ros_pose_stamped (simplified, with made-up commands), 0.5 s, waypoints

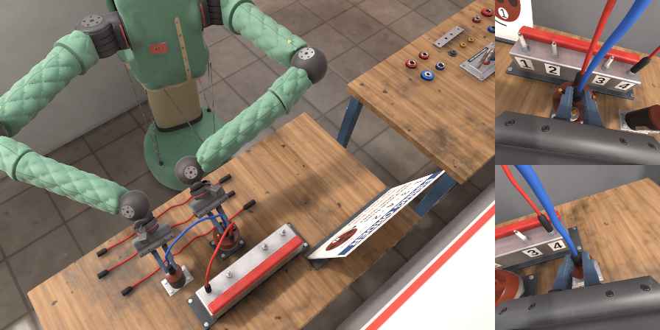R 962 -262 135, 76 15 -63, 19 -98 0, 17. L 910 -69 135, 75 20 -63, 26 -96 0, 17. Base. Camera 1352 -178 1242, -48 20 -85, 39 92 0
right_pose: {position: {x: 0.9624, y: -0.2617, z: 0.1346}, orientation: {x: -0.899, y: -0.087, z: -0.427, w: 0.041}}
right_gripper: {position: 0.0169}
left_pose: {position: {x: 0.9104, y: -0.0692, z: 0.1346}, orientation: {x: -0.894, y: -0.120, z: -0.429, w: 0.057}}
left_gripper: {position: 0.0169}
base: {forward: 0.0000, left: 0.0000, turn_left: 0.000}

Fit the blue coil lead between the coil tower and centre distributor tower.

right_pose: {position: {x: 0.9623, y: -0.2612, z: 0.1377}, orientation: {x: -0.901, y: -0.088, z: -0.422, w: 0.043}}
right_gripper: {position: 0.0000}
left_pose: {position: {x: 0.9111, y: -0.0693, z: 0.1364}, orientation: {x: -0.897, y: -0.118, z: -0.423, w: 0.056}}
left_gripper: {position: 0.0000}
base: {forward: -0.0002, left: 0.0006, turn_left: 0.000}
